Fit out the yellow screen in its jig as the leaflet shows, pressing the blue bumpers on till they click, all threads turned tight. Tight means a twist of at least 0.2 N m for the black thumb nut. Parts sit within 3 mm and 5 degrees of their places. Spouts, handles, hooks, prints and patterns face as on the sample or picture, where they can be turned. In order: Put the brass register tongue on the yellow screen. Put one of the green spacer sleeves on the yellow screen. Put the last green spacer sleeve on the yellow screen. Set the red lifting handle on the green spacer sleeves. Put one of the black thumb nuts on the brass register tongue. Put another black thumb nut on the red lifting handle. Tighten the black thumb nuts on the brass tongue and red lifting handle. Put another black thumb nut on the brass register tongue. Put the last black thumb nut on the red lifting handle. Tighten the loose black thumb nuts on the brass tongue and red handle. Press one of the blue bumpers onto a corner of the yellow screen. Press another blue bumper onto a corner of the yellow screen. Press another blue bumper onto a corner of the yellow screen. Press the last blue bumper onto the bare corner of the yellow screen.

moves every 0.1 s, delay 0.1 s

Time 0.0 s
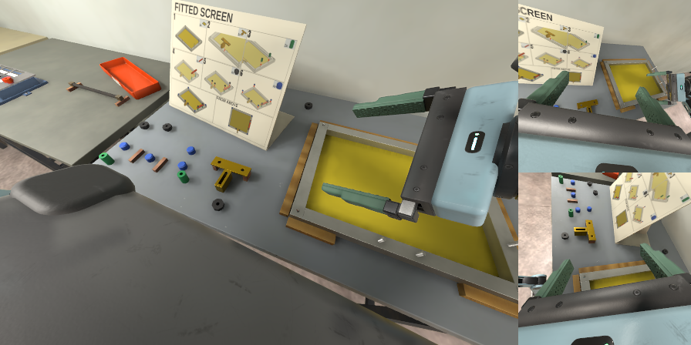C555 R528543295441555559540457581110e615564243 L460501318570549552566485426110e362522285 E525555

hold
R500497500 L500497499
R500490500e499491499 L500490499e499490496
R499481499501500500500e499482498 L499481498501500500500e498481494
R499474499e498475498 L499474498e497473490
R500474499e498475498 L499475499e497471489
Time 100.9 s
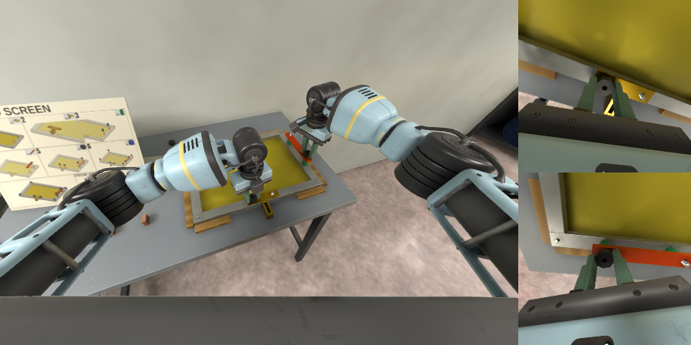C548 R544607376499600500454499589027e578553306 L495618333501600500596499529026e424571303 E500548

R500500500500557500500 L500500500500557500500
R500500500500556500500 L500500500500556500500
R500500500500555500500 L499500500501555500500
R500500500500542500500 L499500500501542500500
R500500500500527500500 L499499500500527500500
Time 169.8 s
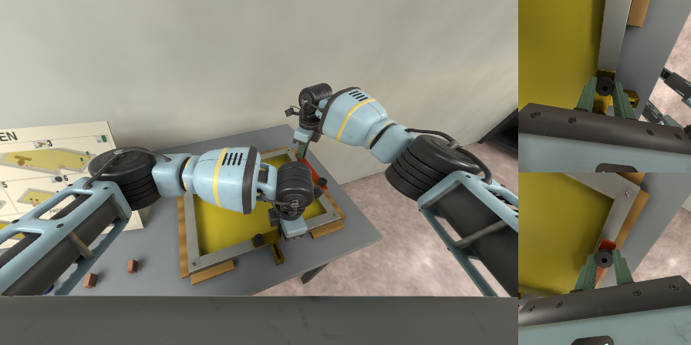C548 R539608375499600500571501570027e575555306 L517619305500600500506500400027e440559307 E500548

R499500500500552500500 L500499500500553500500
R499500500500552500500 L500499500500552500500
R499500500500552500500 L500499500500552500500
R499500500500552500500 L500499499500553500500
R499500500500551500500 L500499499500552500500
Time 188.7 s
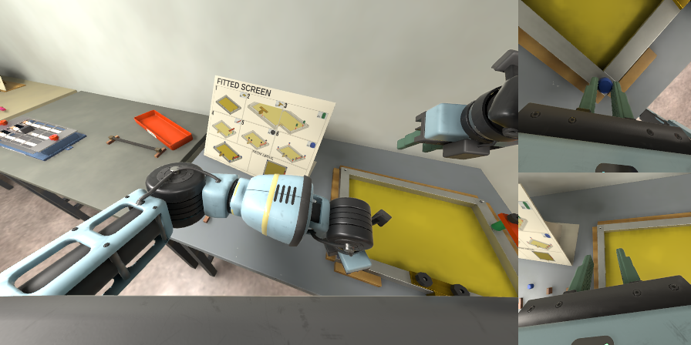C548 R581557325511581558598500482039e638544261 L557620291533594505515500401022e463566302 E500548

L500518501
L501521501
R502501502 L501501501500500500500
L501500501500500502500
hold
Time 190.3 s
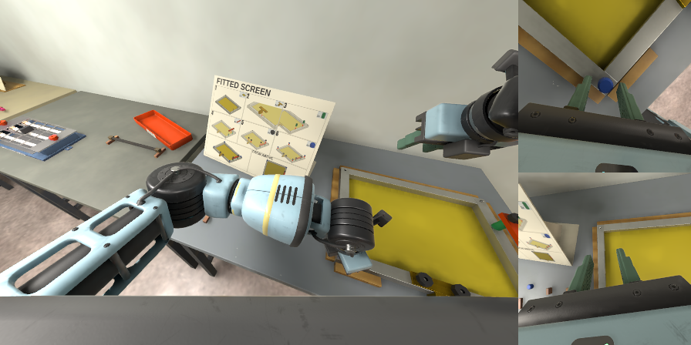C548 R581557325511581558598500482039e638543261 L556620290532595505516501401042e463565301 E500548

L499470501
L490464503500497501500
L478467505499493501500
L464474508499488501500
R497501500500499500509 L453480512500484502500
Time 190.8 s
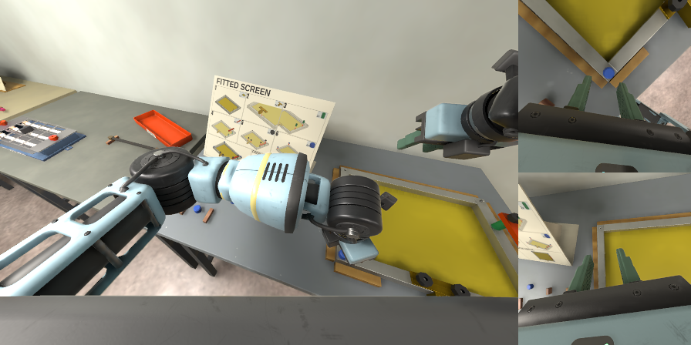C548 R581557325510581558598500482039e638544261 L547603293530595508525500403042e456557305 E500548

R485505500498496499500 L448485513501483502500
R471511501496492498500 L446488513501482502500
R458516501494489497500 L445490513500482501500
R451518501494487496500e474504539 L444490513500482501500
R448518501494486497500e473497536 L445489513501481501500
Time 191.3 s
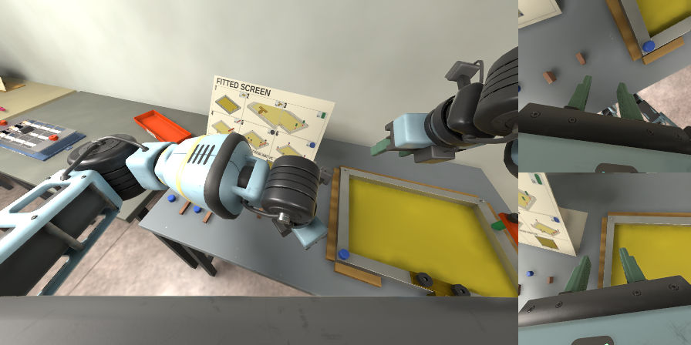C548 R564563325505585553600495498048e630546274 L519596299524595518555502417042e431554308 E500548

R448518500494485497500e471496534 L446489513502481501500
R448518500495485498500 L446488513502482500500
R448520500495485498500 L445487514502482500500
R448519501495485498500 L446485514503482500500
R448519501495484498500 L447483514503482500500e454488482
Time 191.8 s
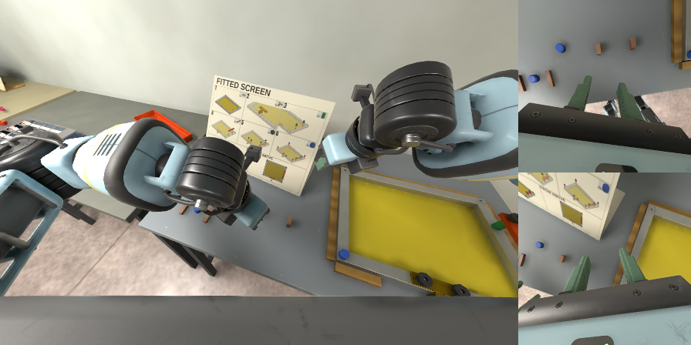C548 R536573326496590544596492526048e612547292 L489589307516594529580505441042e405550302 E500548

R448519500496484499500 L448481514504482499500e455486478
R448519500496484499500 L448480513504482499500e457487475
R448519500497485500500 L449478514505483499500e460488473
R448519500497484500500 L449477514505483499500e463489471
R449518501497484500500 L450476514505483499500e467490470
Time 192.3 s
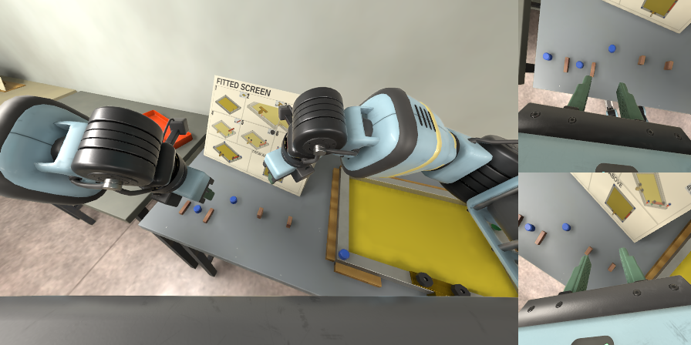C548 R508583326486593535584493554048e591552303 L461578315507591541595506470042e382543289 E500548

R449518501497484500500 L450474515506483499500e469489468
R449519500498484501500 L451474514507483499500e470489467
R448519500498484501500 L451474514508484498500
R449519501499484502500 L452475514507485498500
R449519501499484502500 L454475514507485497500
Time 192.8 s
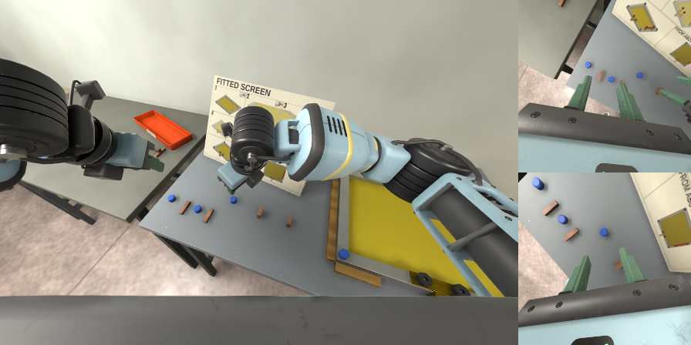C548 R480593326476594525564496576048e569557307 L434564323496585552600504501042e366539271 E500548

R450521501499485502500 L460478512507487497500
R451522500499485502500 L468483509506490498500
R455525500500486503500 L482491505503494499500
R462527501500488503500 L495497502
R472530501500491502500 L500500501
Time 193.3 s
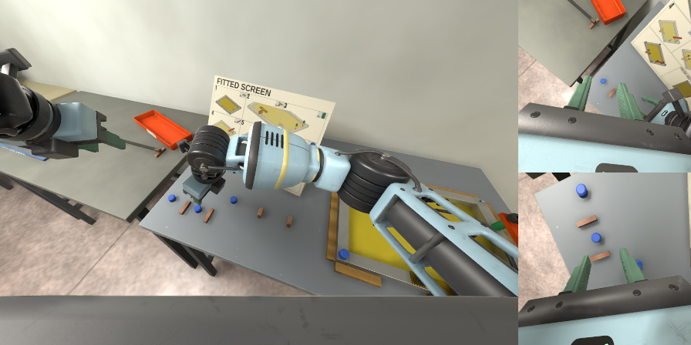C548 R455606327467593516542500591048e549563305 L421557326491581558599500517042e361538262 E500548

R482528501501494501500
R492517501
R498506500
hold
hold
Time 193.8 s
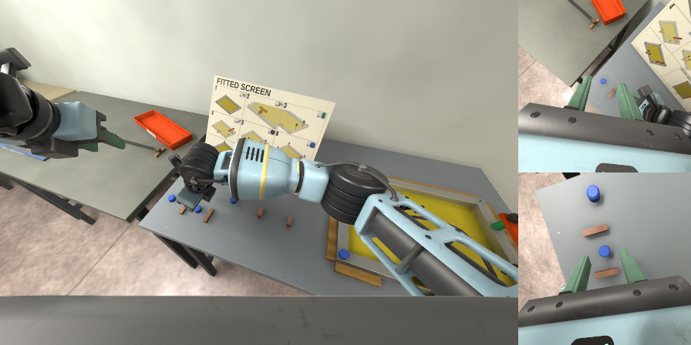C548 R450614327466593515537499593048e544566303 L421556327490581558599500517042e361538262 E500548

R498508501499500501500
R495517502
R495520501
R497517500
R498515500
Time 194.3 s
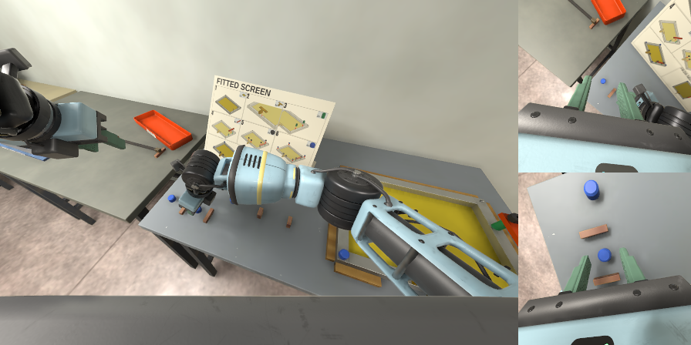C548 R448621327465593514537500593048e542570301 L421557326490581558599500516042e361538262 E500548

R500514500
R500509500
R500503500500499500500
R500500500
R500500500500500500460
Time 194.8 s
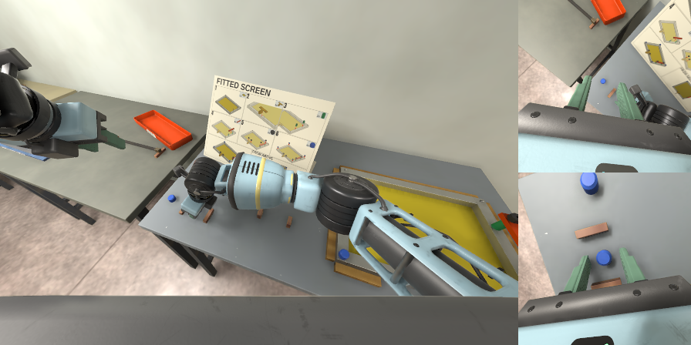C548 R448625327465593513536500593048e542571300 L421557327490581558599500516042e361538262 E500548

R500500500500500500460
R500500500500500500460
hold
hold
hold
R500485500 L501514503498500500506
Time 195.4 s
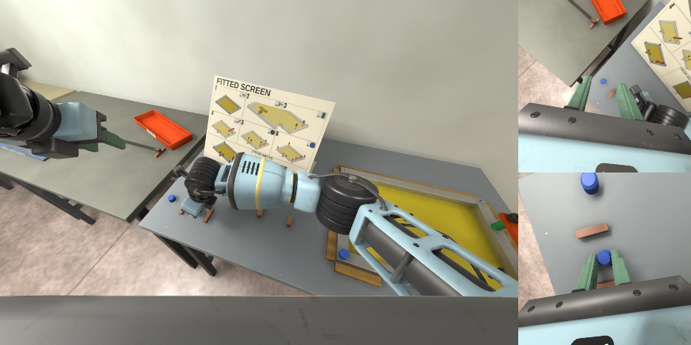C548 R448625327465593513537500593022e542571300 L421557327490581558599500516042e361538262 E500548

R501469500 L502530507495501500500
R505461501499502500500 L503542510493501499500
R513463500499504500500 L503548510492502498500e503511504
R526468499498507499500 L504551511492502499500
R538475499498511498500 L504551511492502499500
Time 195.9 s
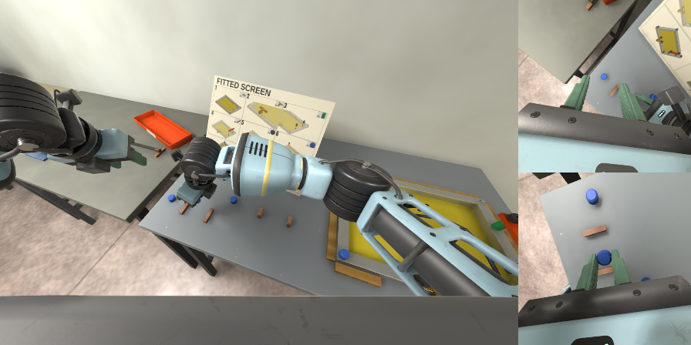C548 R454607327466593515542501591022e549563304 L422579332493588547599500514048e363544264 E500548

R547483499497514498500 L504551510492501499500
R552488498497515497500 L503550510492501499500
R554492497498515497500 L503547508494501499500
R554494497498516498500 L502544506495501499500
R555495498498516498500 L501539504497501499500e504511504
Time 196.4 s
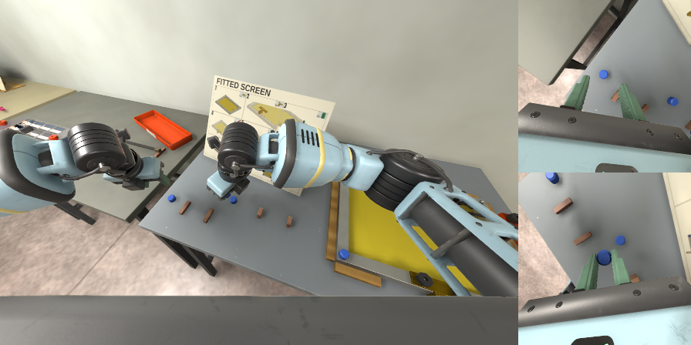C548 R481600326474595520565502576022e571561305 L424605336495594535599500512048e366554269 E500548

R555496498498516498500 L501533503498501499500e503508503
R555495498499516498500 L500519502
R555495497499516498500
R555495497499516498500
R555495498500516499500e543494482
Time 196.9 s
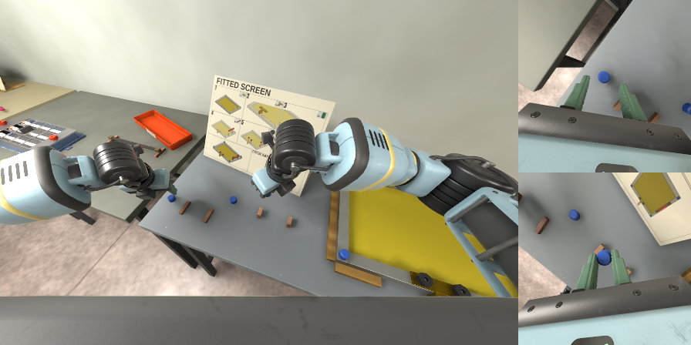C548 R511597325483596524585501553022e595560299 L424614337496594533599500511048e367556269 E500548

R554495498500516499500e542493479
R554495498500516499500e540493477
R555495497501516499500
R555495497501516499500
R555495498501516499500
